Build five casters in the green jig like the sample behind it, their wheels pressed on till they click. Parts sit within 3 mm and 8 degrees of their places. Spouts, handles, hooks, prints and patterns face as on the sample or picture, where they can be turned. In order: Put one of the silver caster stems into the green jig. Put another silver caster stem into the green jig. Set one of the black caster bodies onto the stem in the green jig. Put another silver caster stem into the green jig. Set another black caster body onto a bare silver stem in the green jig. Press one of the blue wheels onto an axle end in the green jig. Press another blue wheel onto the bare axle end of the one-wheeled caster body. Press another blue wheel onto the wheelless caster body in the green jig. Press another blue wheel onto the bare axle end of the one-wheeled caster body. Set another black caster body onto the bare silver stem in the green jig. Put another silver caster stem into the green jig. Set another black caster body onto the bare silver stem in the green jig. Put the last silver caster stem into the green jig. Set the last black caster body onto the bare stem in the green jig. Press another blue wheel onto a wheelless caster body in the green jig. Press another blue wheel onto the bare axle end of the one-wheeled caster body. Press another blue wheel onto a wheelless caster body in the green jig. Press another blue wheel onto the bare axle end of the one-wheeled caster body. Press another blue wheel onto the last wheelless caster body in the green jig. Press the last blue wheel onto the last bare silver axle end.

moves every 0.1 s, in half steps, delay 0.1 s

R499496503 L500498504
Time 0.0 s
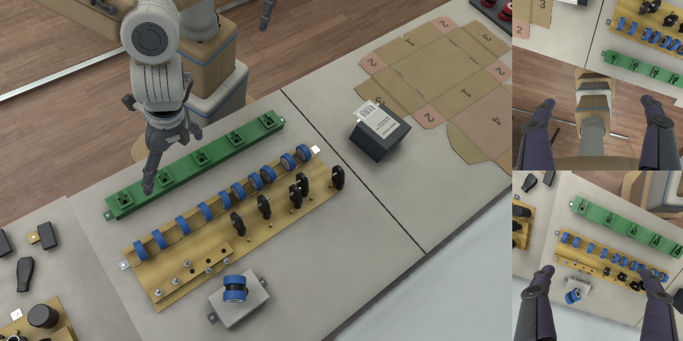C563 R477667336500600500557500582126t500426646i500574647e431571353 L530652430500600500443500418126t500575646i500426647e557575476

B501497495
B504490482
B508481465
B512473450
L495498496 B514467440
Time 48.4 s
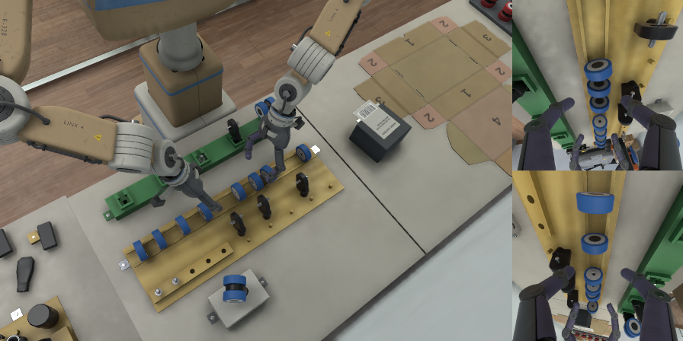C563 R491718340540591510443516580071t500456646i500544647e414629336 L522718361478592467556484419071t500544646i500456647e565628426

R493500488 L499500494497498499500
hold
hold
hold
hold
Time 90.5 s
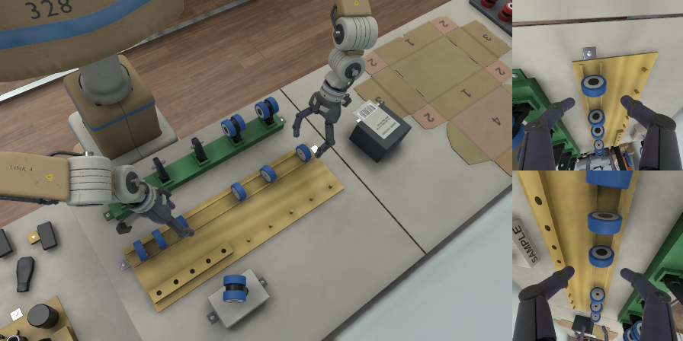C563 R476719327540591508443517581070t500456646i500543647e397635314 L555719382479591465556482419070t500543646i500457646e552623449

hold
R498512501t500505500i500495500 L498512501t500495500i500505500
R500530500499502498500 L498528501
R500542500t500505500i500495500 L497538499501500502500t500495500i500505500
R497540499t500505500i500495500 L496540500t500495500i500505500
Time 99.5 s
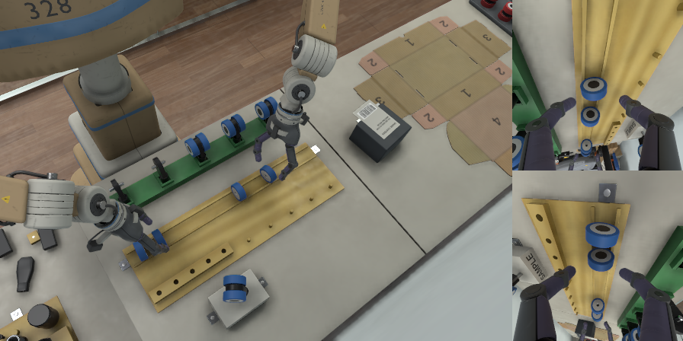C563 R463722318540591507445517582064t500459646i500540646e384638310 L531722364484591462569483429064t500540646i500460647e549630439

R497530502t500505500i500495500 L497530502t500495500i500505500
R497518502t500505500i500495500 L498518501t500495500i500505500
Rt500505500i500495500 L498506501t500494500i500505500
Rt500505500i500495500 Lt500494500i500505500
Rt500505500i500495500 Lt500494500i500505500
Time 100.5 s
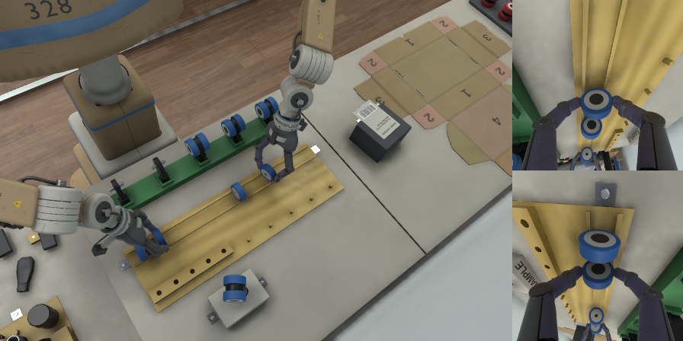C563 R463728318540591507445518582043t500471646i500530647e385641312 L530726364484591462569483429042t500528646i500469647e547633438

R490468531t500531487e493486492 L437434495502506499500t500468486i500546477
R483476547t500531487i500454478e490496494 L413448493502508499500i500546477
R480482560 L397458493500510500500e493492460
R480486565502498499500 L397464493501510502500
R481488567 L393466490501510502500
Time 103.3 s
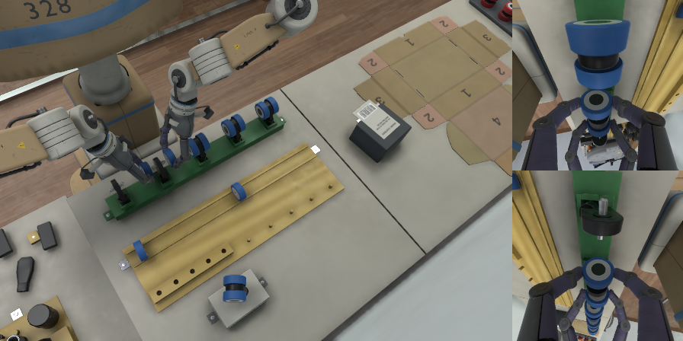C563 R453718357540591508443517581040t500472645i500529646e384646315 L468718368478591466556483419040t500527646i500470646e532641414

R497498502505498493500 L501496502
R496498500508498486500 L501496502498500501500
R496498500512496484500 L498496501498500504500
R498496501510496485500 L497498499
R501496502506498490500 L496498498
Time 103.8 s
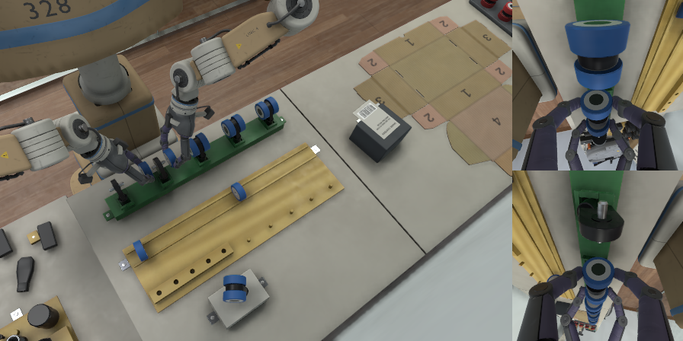C563 R452718357547587515443517580040t500472645i500529646e376647314 L468718368477591465557483419040t500527646i500470646e533641415

R506498506 L494496497
R509498508 L488496495
R511498512 L487498494
R511496512 L486498492
R514496513 L483496491
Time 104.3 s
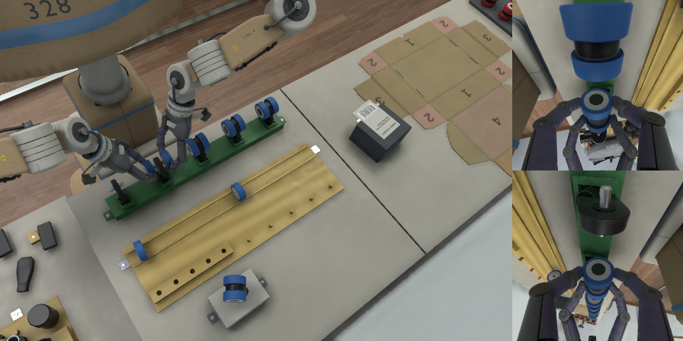C563 R455718358550585516443518581040t500472645i500529646e374648315 L466718366477591465557483419040t500527646i500470646e531641414

R517498513 L483496491
R514498513 L483498491
R517496513 L482496489498500501500
R518498515 L481496488
R518498515 L481496488
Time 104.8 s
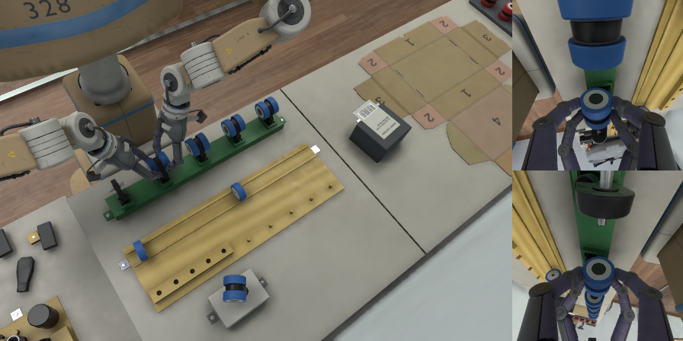C563 R457718360549586516443518580040t500473645i500529646e378649316 L464718365478591465556483419040t500526645i500470646e529642411

R515498514502500496500
hold
hold
R509496504511500503500 L492494491505500509500
R504494495517500509500 L502492492511500515500
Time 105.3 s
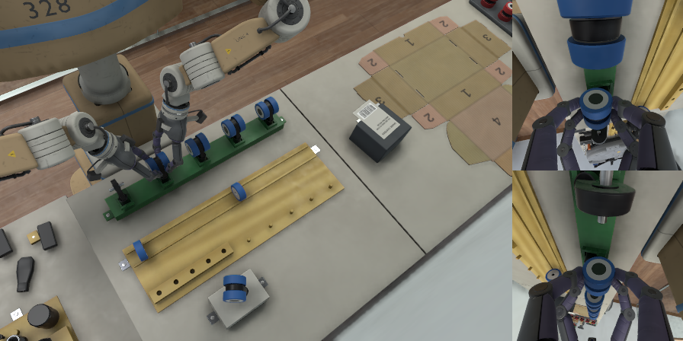C563 R457718360549586516443517581040t500473645i500529646e378649316 L464718365478591466556483419040t500526645i500470646e528642411

R504494491519500510500 L508492493515500514500
R502492492518500511500 L510492497515500514500
R497494495511500507500 L506492499509500508500
L504494502504500502500
hold
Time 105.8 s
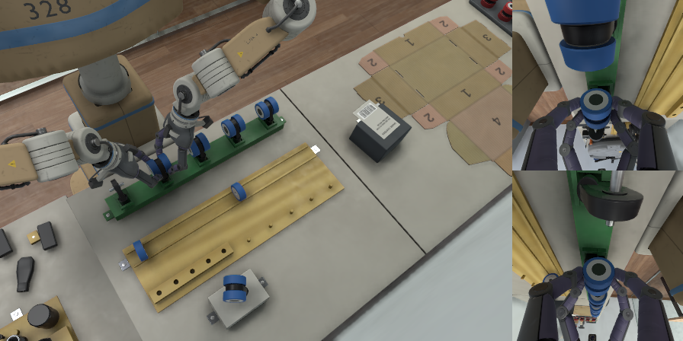C563 R457717358543586528443502582040t500473645i500529646e380646314 L465717363468592476557499418040t500526645i500470646e530639411

L502496503
Rt500524491i500464485 Lt500476491i500537485
R498498501t500508498i500487497 Lt500491498i500514497
Rt500499500i500501500 L501498502t500501500i500499500
Rt500497500i500503500 Lt500503500i500497500
R498498501t500495500i500504500 Lt500505500i500496500
Rt500485500i500513500 Lt500516500i500487500
R499494503 L499494503i500487500
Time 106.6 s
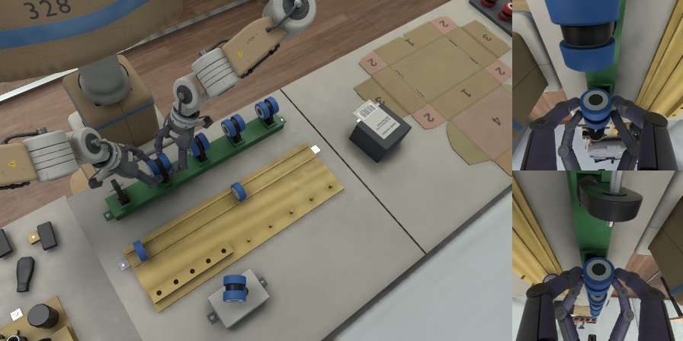C563 R457717358542586528443502582053t500466645i500535646e380646314 L465717363468592476557499418053t500533646i500464647e530639411

R499484503t500490501i500509500 L498482504t500510500i500491500
R497472499i500503500 L501468502i500498500
R495458484 L518456499
R494452462497502499500 L541450495499500498500i500502500
R492474435491504501500i500499500 L570468485494500494500
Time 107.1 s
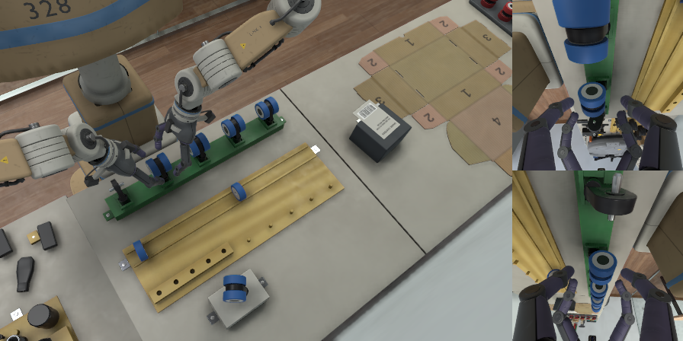C563 R457711355543586528443502582071t500456646i500544647e379643312 L468711363468592476557498418071t500543646i500456647e532636410

R490502415486506504500e485470481 L591494477492500493500
R493518405486506504500 L599510475492500493500
R493522405486506504500 L599512475493498492500
R492524406485506502500 L597514476492498491500
R490524407487506501500 L597516476491500492500
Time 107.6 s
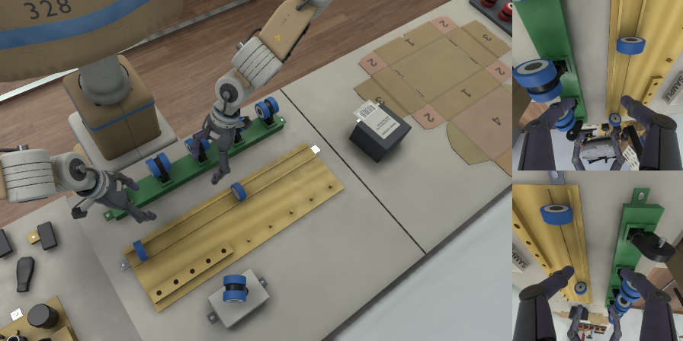C563 R455713332541590516447510584071t500456646i500543647e375637308 L492711356474592470557490419070t500543646i500457647e540631418

R491522413488506503500 L590522480492500493500
R493518423488504503500 L578526483494498494500
R494512446491504501500 L548526491497498495500
R495506468 L519522496
R496502486497502499500 L503512501
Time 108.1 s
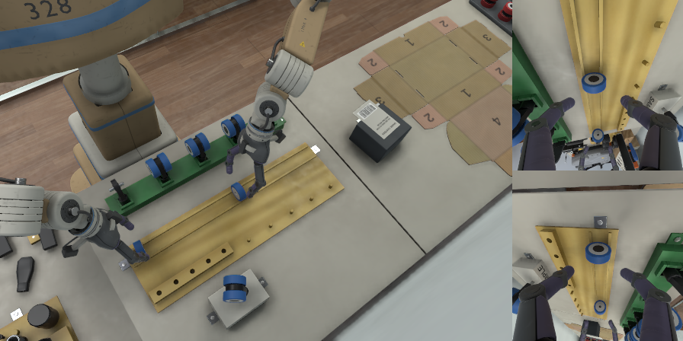C563 R453718312541591506450517585070t500456646i500543647e373635307 L511717351479591466557483419070t500543646i500457647e543631423

L498504501
R499498503498500501500
hold
R499496503
R498500501t500505500i500495500 L499500503t500495500i500505500
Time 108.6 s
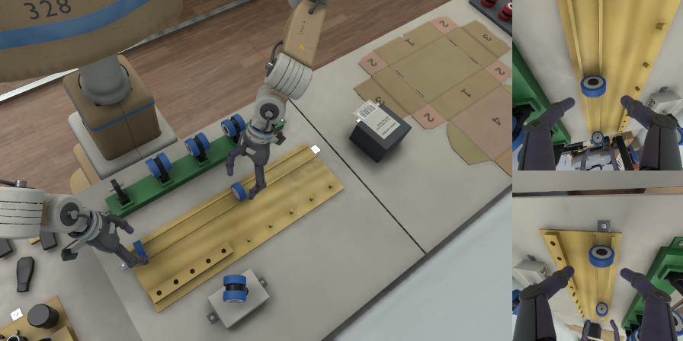C563 R453719311541591505450518585070t500456646i500543647e373635307 L511719351479591465557483420070t500543646i500457647e542632423

R498512501 L498512501498502501500
R498526501500502500500t500505500i500495500 L497526499t500495500i500505500
R500538500t500505500i500495500 L498538501t500495500i500505500
R500542500t500505500i500495500 L499542503t500495500i500505500
R499530503t500505500i500495500 L498530501t500495500i500505500
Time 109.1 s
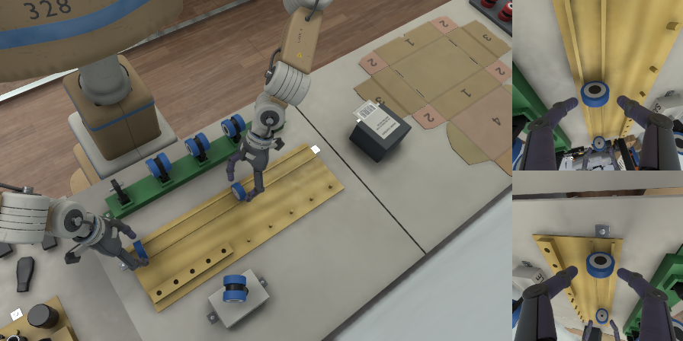C563 R453725310540591505451517585058t500462646i500537647e374638308 L511725351478591465556483419057t500537646i500463647e541635422

R497518502t500505500i500495500 L498518501t500495500i500505500
Rt500505500i500495500 Lt500495500i500505500
R499500503t500505500i500495500 L499500503t500495500i500505500
Rt500506500i500495500 Lt500495500i500506500
R499496503t500501500i500499500 L499494503t500499500i500502499
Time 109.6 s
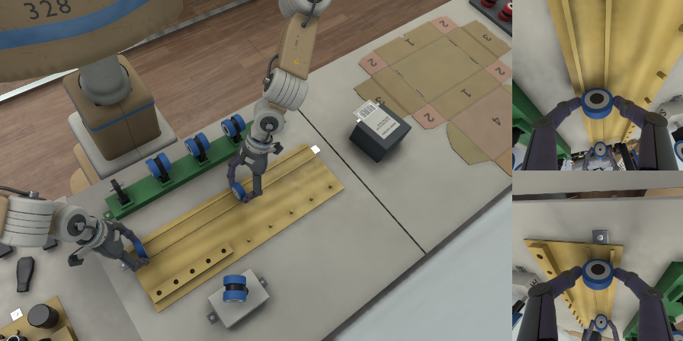C563 R453729311541591505451518585045t500469646i500531647e375640310 L511729351478591465556483419045t500530646i500469647e539637422

R498492501t500512496i500482495 L498484501t500488497i500519495
R498486501t500524491i500465486 L493472500t500476491i500536485e505482493
R496476505t500533486i500454477 L471458498t500467486i500546477
R492470509 L442450496i500544478
R480470521500498500500i500454477 L417450493t500468486i500545477
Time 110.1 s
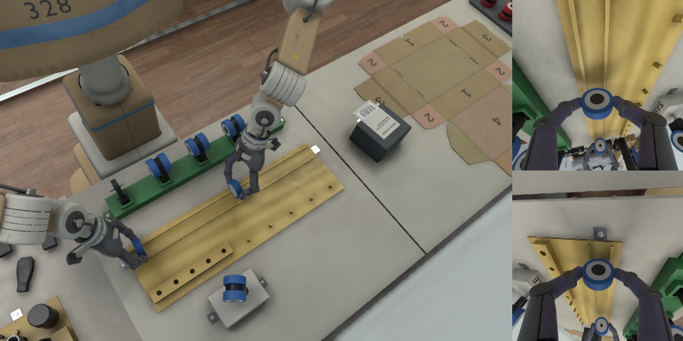C563 R453726311541591504451518585040t500472645i500529646e374639309 L507723350478591465556482419040t500528645i500471646e540634421

R467472535502496499500 L404454491502500499500
R460476542502494499500 L399458489
R455482547502492499500 L398460487
R456486551502492499500 L399460489
R455488554500494500500 L396460491
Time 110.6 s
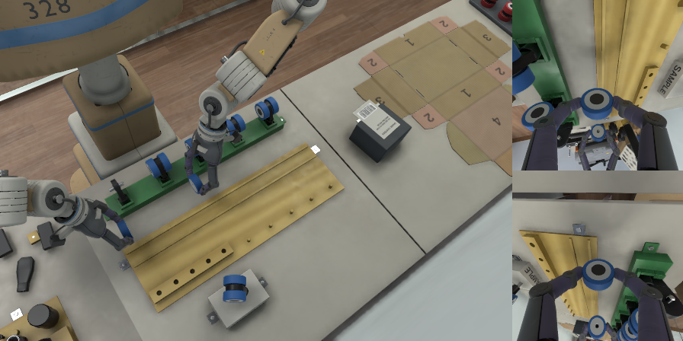C563 R444720321541591507447518583040t500472645i500529646e365637308 L482712347479591465556482419040t500528645i500471646e534633411

R457490553500494500500 L396462491
R459490554 L397466493
R465492555502496499500 L397488502502500499500
R468494553e481502504 L407516515
R475496545e490502503 L427542526
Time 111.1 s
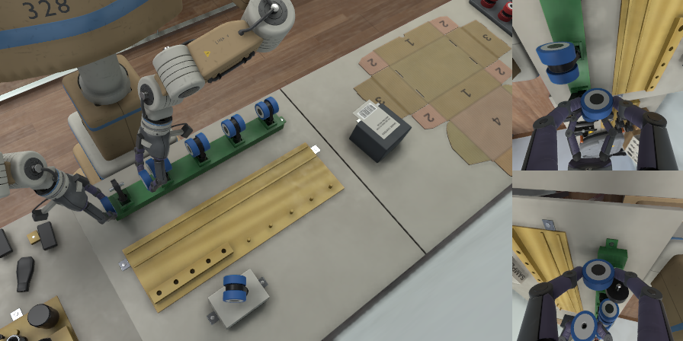C563 R433719334541591509444518581040t500472645i500529646e356638309 L455706346479592466556483419040t500528645i500471646e518633396

R484496537 L447558533e463538500
R490498527 L472552528
R493498516 L486532520
L494514510
R500496504
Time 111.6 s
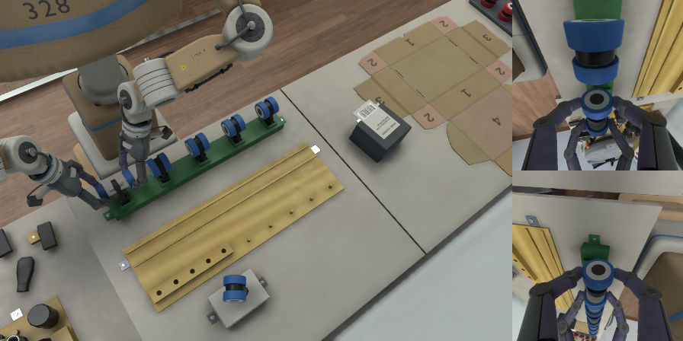C563 R430718341541591509444517581040t500472645i500529646e353639310 L445718352479592466556483419040t500528645i500471646e509641396

hold
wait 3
L502496503
hold
hold
hold
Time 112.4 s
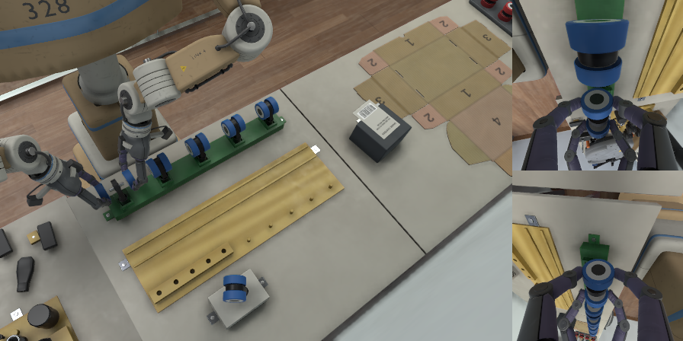C563 R430718341541591509444517581040t500472645i500529646e353639310 L445718352479592466556483419040t500528645i500471646e509641396

R505498504 L497498499
R508498507 L493496495498502501500
R512498509 L490496494
R513498511 L487496494
R514498513 L484498493
R515496514 L484498493
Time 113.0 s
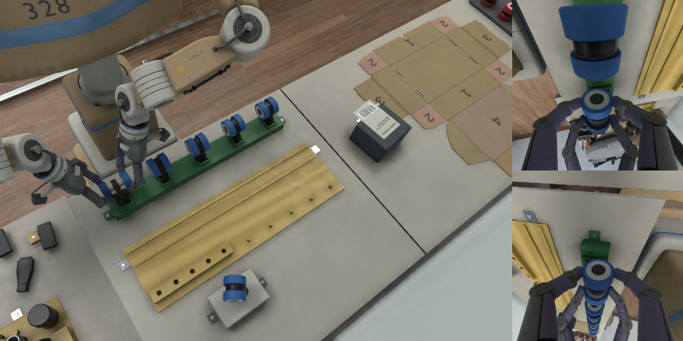C563 R432718342541591509444517581040t500472645i500529646e356640310 L443718350478592466556483419040t500528645i500471646e507641395

R518496515 L484498493
R517498513 L484496493
R518496515 L483496491
R521496516 L480496489
hold
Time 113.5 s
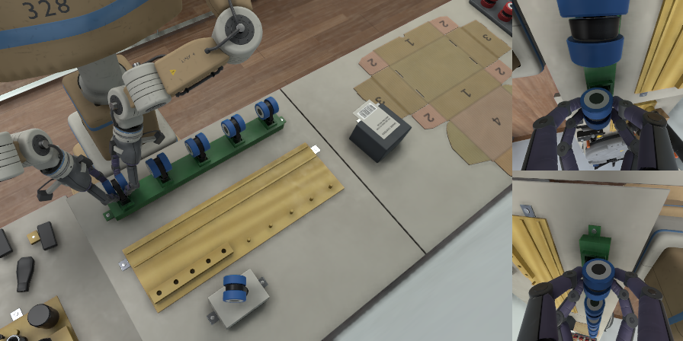C563 R434718344540591508444518581040t500473645i500529646e360641310 L441718349480592467555483419040t500527645i500471646e504641394

hold
hold
R513496506508500502500 L494494494505500509500
R508494498516500507500 L504492495511500515500
R506492494520500511500 L510492497514500517500
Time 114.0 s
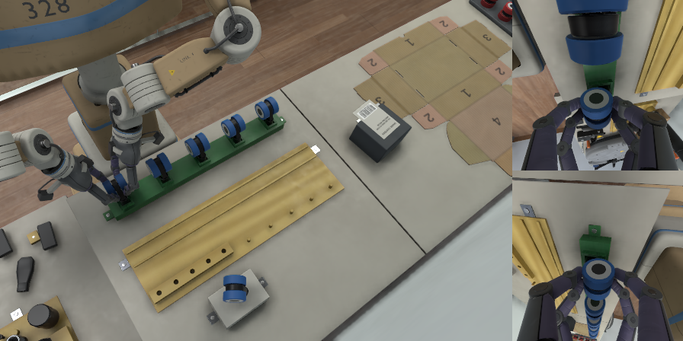C563 R434718343538592511444514582040t500473645i500529646e361640309 L441718348477592469556487418040t500527645i500471646e505640394

R503492494517500513500 L511492498515498514500
R500494496509500508500 L507494500510500510500
hold
R498496501501500502500
hold
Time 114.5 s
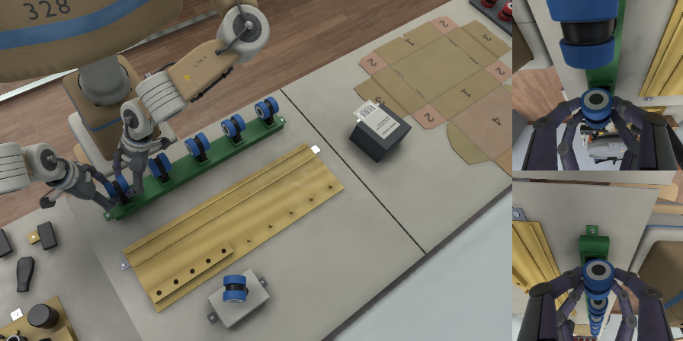C563 R435718342533592520443502582040t500473645i500529646e364638308 L442717347469592477556499417040t500527645i500471646e507640394

hold
Rt500524491i500464485 L502496503t500476492i500537485
R501498502t500509498i500487497 Lt500492498i500514497
Rt500499500i500501500 L501498502t500501500i500499500
Rt500497500i500503500 L501498502t500503500i500497500
Rt500495500i500504500 Lt500505500i500496500
R499494503t500485500i500513500 L501494502t500515501i500488500
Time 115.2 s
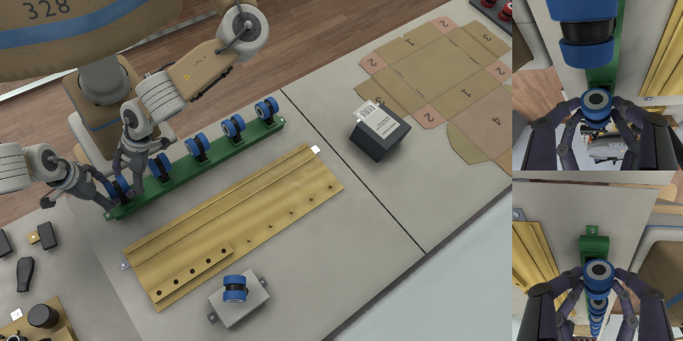C563 R435718342532593520443502582046t500470645i500533646e364638308 L442717347469592477556499417046t500530645i500467647e507640394

R500482504i500513500 L502482503i500488500
R501466502i500508500 L502466503t500510501i500492500
R500442496497500499500t500497500 L508440502497500499500t500503500
R496424486496500498500 L516422500496500498500
R495426475489500493500 L529428497488500491500
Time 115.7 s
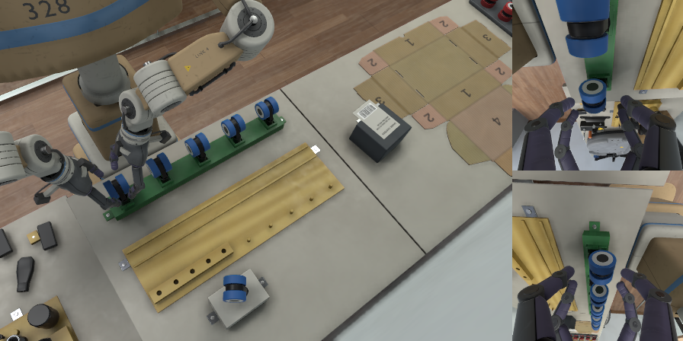C563 R435709341533593519443503582071t500456645i500544646e365634306 L443708347469592476556497418070t500543646i500457647e509637393

R493440467481500488500 L536440498482500485500
R493460472482500489500 L532460500483498487500
R494478482489500493500 L521478500491498492500
R499488491494500497500 L512490500495500496500
hold
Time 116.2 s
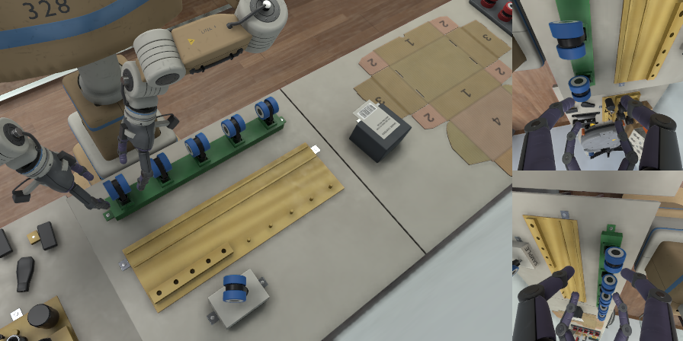C563 R433698333540591508444518581071t500456646i500544646e358626304 L451697346478591465556482419070t500543646i500457647e514629392

hold
hold
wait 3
L499498505
hold
hold
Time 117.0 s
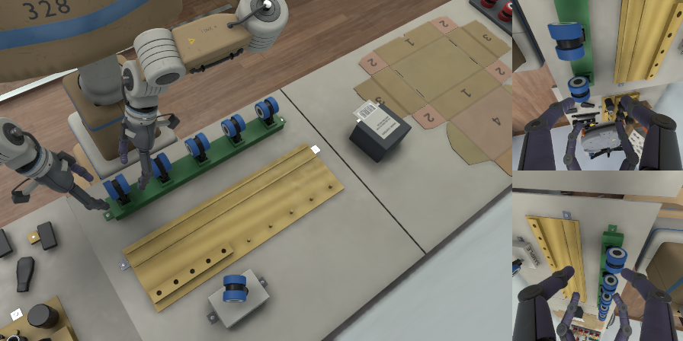C563 R433697333540591508444518581071t500456646i500544646e359626304 L451697346478591465556482419070t500543646i500457647e514629392

hold
hold
hold
hold
hold
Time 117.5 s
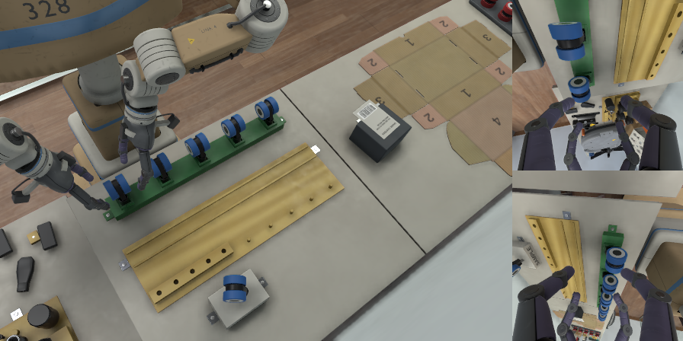C563 R433697333540591508444518581071t500456646i500544646e359626304 L451697346478591465556482419070t500543646i500457647e514629392

hold
R499498503
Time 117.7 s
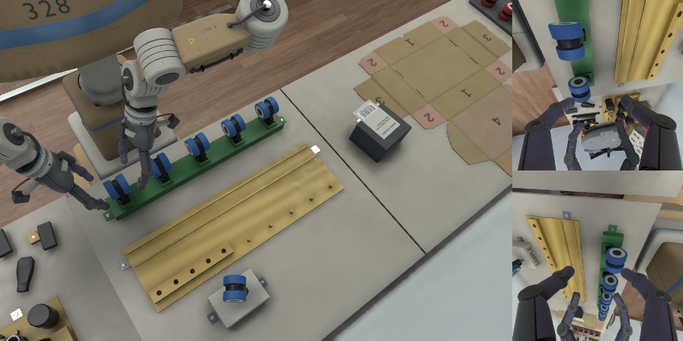C563 R433697333540591508444518581071t500456646i500544646e359626304 L451697346478591465556482419070t500543646i500457647e514629392

done
